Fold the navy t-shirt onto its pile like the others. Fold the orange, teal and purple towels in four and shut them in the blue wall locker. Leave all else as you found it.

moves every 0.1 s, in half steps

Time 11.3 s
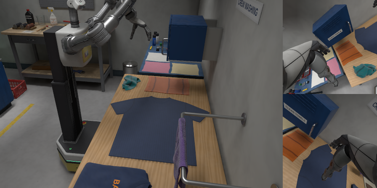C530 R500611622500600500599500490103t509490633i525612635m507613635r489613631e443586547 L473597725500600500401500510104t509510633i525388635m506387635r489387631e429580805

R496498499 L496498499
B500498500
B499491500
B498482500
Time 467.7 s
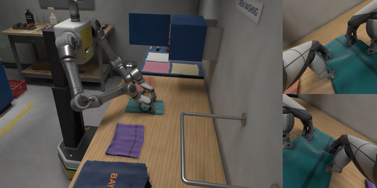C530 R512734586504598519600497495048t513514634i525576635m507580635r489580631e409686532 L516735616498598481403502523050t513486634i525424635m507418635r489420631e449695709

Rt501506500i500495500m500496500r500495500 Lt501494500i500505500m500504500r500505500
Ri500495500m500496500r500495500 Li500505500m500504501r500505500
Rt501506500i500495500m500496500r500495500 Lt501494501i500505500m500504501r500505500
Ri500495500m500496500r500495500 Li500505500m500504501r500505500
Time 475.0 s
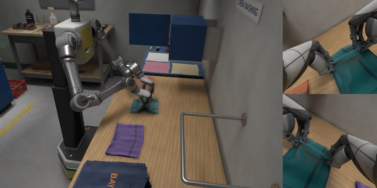C530 R513720586509598519600492494004t516534635i525553635m506555635r489548630e409684529 L517720616503598480403508523006t515469634i524448635m505446636r489449631e452693709

R504452501500500494500t505537484 L501454504498500493500t505463485
R504450501499498489500t505537484e509486488 L503452505499500489500t505463485
R505450503499496487500t505537484 L505450505496500483500t505463485
R509450506499496487500t505536484 L507450506495500480500t504463485
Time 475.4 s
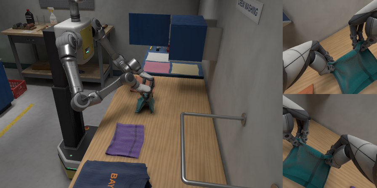C530 R514710586515597519599485495003t516535635i525554636m506556636r489548630e410681527 L518710616511597478404516523005t515468634i524448635m505446636r489449631e453692710

R513448507499498487500t504536484 L510450509495500480500t504463485
R515446508499498487500t504536484 L514446512497500481500t504463485
R518446509499498487500t504536484 L516448512497500481500t504464485
R518450509499498487500t504536484 L516452512496500483500t504464485e513490514
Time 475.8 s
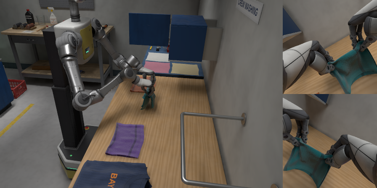C530 R518699587524595518597477497003t516535634i525554636m506556636r489548630e413680527 L522699618525594475407530522005t516467634i525447635m505445636r489448631e454691712

R516456508500496490500t504536484 L514458512496500484500t504464485m501513493e513490514
R511470507500498494500t504536484 L508468508497500489500t504464485
R505480505499498496500t504536484 L505480505498500493500t504464485
R501490502t504536484 L503490505t504464485
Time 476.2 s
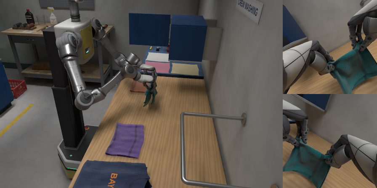C530 R521692589528594519596471498003t516535634i525554636m506556636r489548630e416679527 L525692619532591473410538521005t516467634i525447635m508445636r489448631e456690714

Rt504536484 Lt504464485
Rt504536484 Lt504464485
Rt504536484 Lt504464485
Rt504536484 Lt504464485
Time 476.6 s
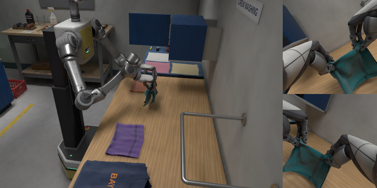C530 R521691589529594519596471499003t516535634i525554636m506556636r489548630e416678526 L525692619533591473410539521005t516467634i525447635m508445636r489448631e456690715

Rt504536484 Lt504464485
Rt504536484 Lt504464485
Rt504536484 Lt504464485
Rt504536484 Lt504464485
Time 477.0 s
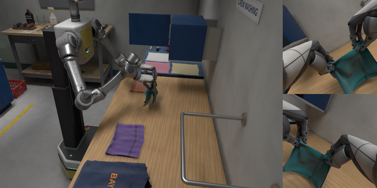C530 R521691589529594519596471498003t516535634i525554636m506556636r489548630e416678526 L525692619533591473410539521005t516467634i525447635m508445636r489448631e456690715

Rt504536484 Lt504464485
Rt504536484 Lt504464485
Rt504536484 Lt504464485
Rt504536484 Lt504464485
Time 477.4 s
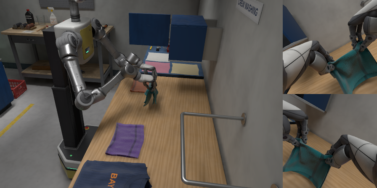C530 R521691589529594519596471498003t516535634i525554636m506556636r489548630e416678526 L525692619533591473410539521005t516467634i525447635m508445636r489448631e456690715

Rt504536484 Lt504464485
Rt504536484 Lt504464485
Rt504536484 Lt504464485
Rt504536484 Lt504464485
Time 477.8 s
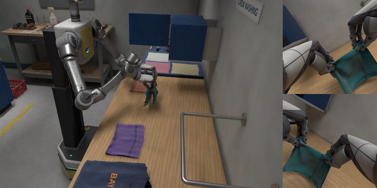C530 R521691589529594519596471498003t516535634i525554636m506556636r489548630e416678526 L525692619533591473410539521005t516467634i525447635m508445636r489448631e456690715

Rt504536484 Lt504464485
Rt504536484 Lt504464485
Rt504536484 Lt504464485
R498498501t504536484 Lt504464485
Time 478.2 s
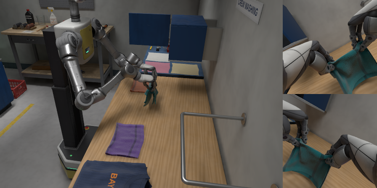C530 R521691589529594519596471498003t516535634i525554636m506556636r489548630e416678526 L525692619533591473410539521005t516467634i525447635m508445636r489448631e456690715

Rt504536484 Lt504464485
Rt504536484 Lt504464485
Rt504536484 Lt504464485
Rt504536484 Lt504464485
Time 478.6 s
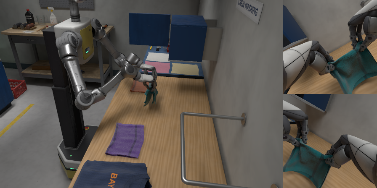C530 R521691589529594519596471498003t516535634i525554636m506556636r489548630e416678527 L525692619532591473410539521005t516467634i525447635m508445636r489448631e456690715

Rt504536484 Lt504464485
Rt504536484 Lt504464485
Rt504536484 L498498501t504464485e481514485
Rt504536484 Lt504464485e456530462
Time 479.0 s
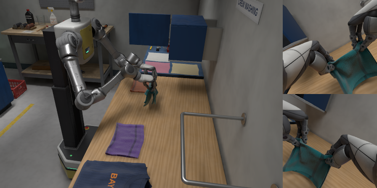C530 R521692589529594519596471498003t516535634i525554636m506556636r489548630e416678527 L525692619532591473410538521005t516467634i525447635m508445636r489448631e455691713

Rt504536484 Lt504464485e441538448
Rt504536484 Lt504464485e437536441
Rt504536484 Lt504464485e442528444
Rt504536484 Lt504464485
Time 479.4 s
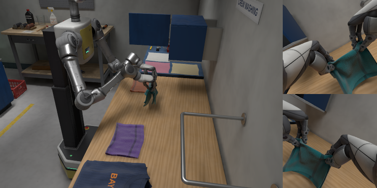C530 R521691588529594519596471498003t516535634i525554636m506556636r489548630e416678527 L525692619532591473410538521005t516467634i525447635m508445636r489448631e442698702

Rt504536484 Lt504464485
Rt504536484 Lt504464485
Rt504536484 Lt504464485
Rt504536484 Lt504464485
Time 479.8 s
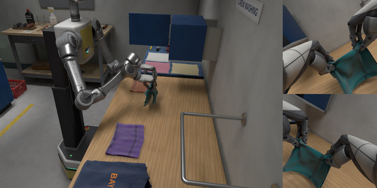C530 R521692589529594519596471498003t516535634i525554636m506556636r489548630e416678527 L525692619532591473410538521005t516467634i525447635m508445636r489448631e441699701

Rt504536484 Lt504464485
R498498501t504536484 Lt504464485
Rt504536484 Lt504464485
Rt504536484 Lt504464485
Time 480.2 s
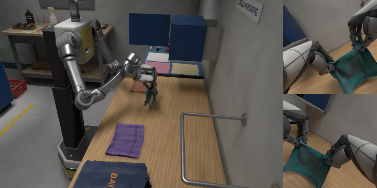C530 R521692589529594519596471498003t516535634i525554636m506556636r489548630e416678527 L525692619532591473410538521005t516467634i525447635m508445636r489448631e441699701

Rt504536484 Lt504464485
Rt504536484 Lt504464485
R499496504t504536484 L499496506500500498500t504464485
R500492508500500498500t504536484 L501492511499500496500t504464485
R504484516499500496500t504536484 L504484517498500493500t504464485e511498521
R510472525498500491500t504536484 L509474529497500489500t504464485e513496532
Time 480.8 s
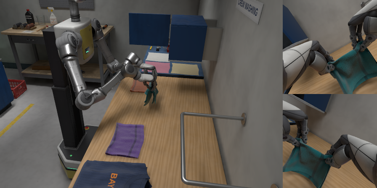C530 R522690590530594519595470498003t516535634i525554636m506556636r489548630e417679528 L526690620535590473411541521005t516467634i525447635m508445636r489448631e441699703

R518462535499498489500t504536484 L515464541498500485500t504464485e510496535
R520454544499498487500t504536484 L518456550497500481500t504464485e504496540
R519450548498498485500t504536484 L520450552495500478500t504465485e503496544
R518446550498498485500t504536484 L519448556496500476500t504465485e503494546
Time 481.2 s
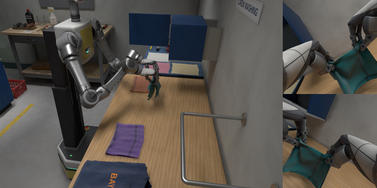C530 R527681598538591518592462500003t516535634i525554636m506556636r489548630e424680533 L530682629546584470417552519004t516466634i525447635m508445637r489448632e442698711

R518446550500498485500t504536484 L516448558498498477500t504465485e499494545
R516446549498498485500t504535485 L513448557498498477500t504465486e498496541
R515444549496498484500t504535485 L509446554500496477500t504465486e497496536
R511442548496500483500t504535485 L507444553502494476500t504465486e498496532
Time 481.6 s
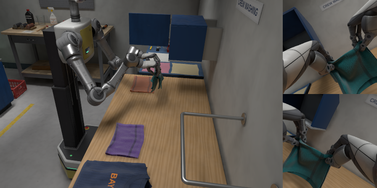C530 R531670609547587517588452502003t516536634i525554636m506556636r489548629e433679541 L534671640559575470426565517004t516466634i525446636m508445637r489447632e442697720

R511440546496500483500t504535485 L507442553502492476500t504465486e499494529
R509442546496500484500t504535485 L507442553502492476500t504466485
R509440546494502484500t504535485e543484535 L506440551502492476500t504466485
R507440545494502482500t504535485e543484535 L505442553504492476500t504466485
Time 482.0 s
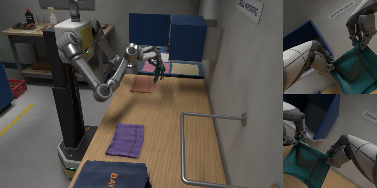C530 R534658619557581515582442503003t516536634i525554636m506556636r489548629e442678549 L536658651573564474437577514004t516465634i525445636m508444637r489447632e442696725

R509440548494502482500t504535485e542484537 L505444555504492476500t504466485
R509444548494502482500t504535485 L505446555504490476500t504466485
R509446548496502484500t504535485 L507448555504490476500t504467486
R510450550496502484500t504535485m499488494 L508450558501492478500t504467486
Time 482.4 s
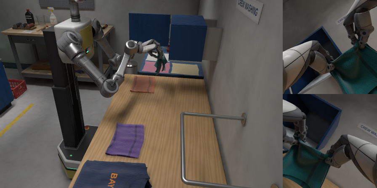C530 R537646630566574511574433504002t516537634i526554636m506556636r489548629e451674558 L538646662583552481450586513004t516464634i525445636m508444637r489447632e441695730

R512452550496502484500t504535485 L510454560501494480500t504467486
R514454553498502485500t504535485e534478546 L511456563501496482500t504467486e495490536
R514458553499502487500t504535484e531478547 L513458565498496483500t504467486e497488538
R515460555501504488500t504535484e537466540 L514460565498496485500t504467486
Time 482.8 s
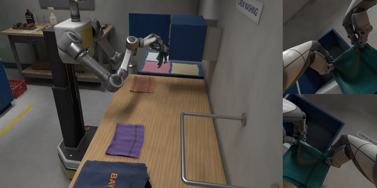C530 R540636643573567509567426504002t516537634i526554636m505557637r489548629e458670569 L541637674590540483461591511004t516464634i525445636m508444637r489447632e440693737

R515460557501504488500t504535484e547446526 L514460565500496485500t504467486
R516460558501504488500t504534484e551432519 L516462568500496485500t504467486
R516464558501504488500t504534484e542444531 L518464568498496485500t504467486
R518464560501504488500t504534484e529462549 L518466568497496487500t504467486
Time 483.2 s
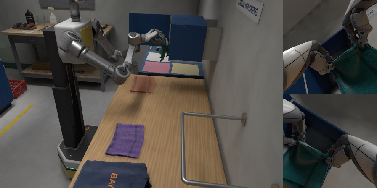C530 R544628656579561508561421501002t516537634i526554636m505557637r489548629e468659576 L546629688594531484470595509003t516464634i525446636m508444637r489447632e439691744

R516468560501504488500t504534485e521472555 L518468568497496487500t504467486
R515472555501502488500t504534485 L517472564499496487500t504467486
R514478545500502490500t504534485 L513478555499498489500t504467486
R510484527500502494500t504534485 L509484537500498492500t504467486
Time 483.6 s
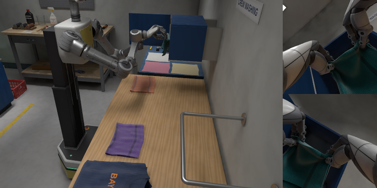C530 R548623669584554507555416500002t516537634i526554636m505557637r489548629e471654588 L550623701596523484478597507003t516464634i525446636m508443638r489447632e438690746

R503488513t504534485 L505490522t504467486
R500494500t504534485 L501494511499498498500t504467486
Rt504534485 Lt504467486
Rt504534485 Lt504467486
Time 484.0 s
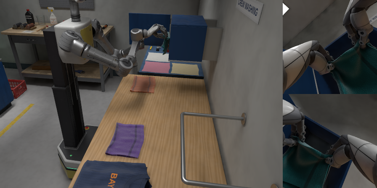C530 R549621672584554507554416500002t516537634i526554636m505557637r489548629e472652591 L551622703597521484480598507003t516464634i525446636m508443638r489447632e438690746

Rt504534485 Lt504467486
Rt504534485 Lt504467486
Rt504534485 Lt504467486e501514471
Rt504534485 Lt504467486e500522451
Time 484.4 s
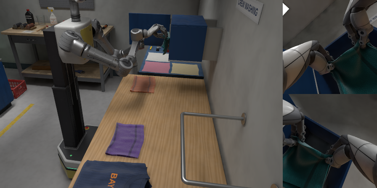C530 R549621672584553507554416500002t516537634i526554636m505557637r489548629e472652591 L551622704597521484480598507003t516464634i525446636m508443638r489447632e438691744

Rt504534485 Lt504467486e501522447
Rt504534485 Lt504467486e501520447
Rt504534485 Lt504467486e501516455
Rt504534485 Lt504467486
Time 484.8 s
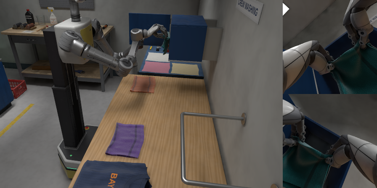C530 R549621672584553507554416500002t516537634i526554636m505557637r489548629e472652591 L551622703597521484480598507003t516464634i525446636m508443638r489447632e438695734

Rt504534485 Lt504467486
Rt504534485 Lt504467486
Rt504534485 Lt504467486
Rt504534485 Lt504467486
Rt504534485 Lt504467486 B503500500
